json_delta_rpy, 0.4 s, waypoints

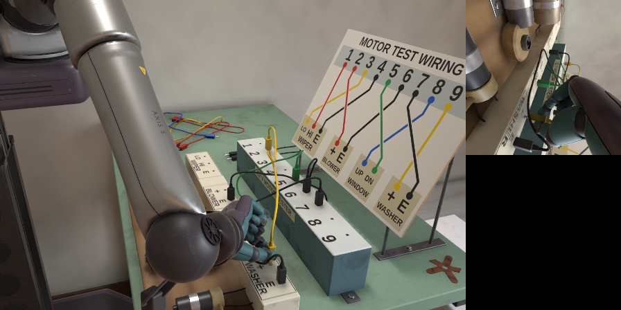R 368 -466 83, 77 2 -63, 3 100 6, 0, tips 14 39 124, 16 59 126, 7 45 63, -10 43 56, -22 42 51. Base. Camera 148 -930 489, 30 85 -43, 94 -33 0

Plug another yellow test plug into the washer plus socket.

{"arm": {"position": {"x": 0.5, "y": -0.7, "z": -6.0}, "rotation": {"roll": -0.2, "pitch": 0.1, "yaw": -0.1}, "thumb": {"thumb_x": 3.4, "thumb_y": 23.9, "thumb_z": -10.9}, "index": {"index_x": 4.9, "index_y": -26.2, "index_z": -11.9}, "middle": {"middle_x": 0.0, "middle_y": 0.0, "middle_z": 0.1}, "ring": {"ring_x": -0.3, "ring_y": 0.3, "ring_z": 0.1}, "little": {"little_x": 0.2, "little_y": -0.3, "little_z": 0.0}}, "base": {"forward": 0.0, "left": -0.1, "turn_left": 0.0}}
